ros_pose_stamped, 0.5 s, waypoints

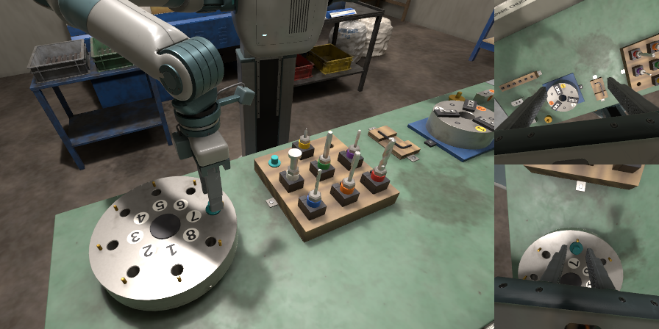R 662 -300 67, 0 0 -100, 97 23 0, 40. L 639 347 314, 0 0 -100, 0 -100 0, 128. Camera 1037 -289 481, -73 12 -67, 19 98 -3
right_pose: {position: {x: 0.6620, y: -0.3004, z: 0.0665}, orientation: {x: 0.622, y: 0.783, z: -0.001, w: 0.002}}
right_gripper: {position: 0.0404}
left_pose: {position: {x: 0.6389, y: 0.3474, z: 0.3144}, orientation: {x: -1.000, y: 0.000, z: 0.001, w: 0.001}}
left_gripper: {position: 0.1280}

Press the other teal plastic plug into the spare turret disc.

right_pose: {position: {x: 0.6153, y: -0.2438, z: 0.1329}, orientation: {x: 0.622, y: 0.783, z: -0.001, w: 0.002}}
left_pose: {position: {x: 0.6378, y: 0.3477, z: 0.3150}, orientation: {x: -1.000, y: 0.000, z: 0.000, w: 0.001}}
